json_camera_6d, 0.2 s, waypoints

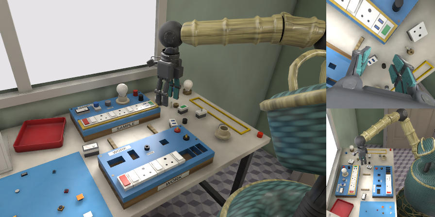R 17 -43 847, -5 86 51, 58 -39 71, 61. Camera 509, 5 -85 -52
{"arm": {"position": [0.017, -0.043, 0.847], "rotation": [-0.810, -0.332, 0.483, 0.584, -0.393, 0.711], "gripper": 0.061}}

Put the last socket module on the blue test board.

{"arm": {"position": [0.007, -0.064, 0.896], "rotation": [-0.637, -0.428, 0.641, 0.769, -0.295, 0.567], "gripper": 0.061}}
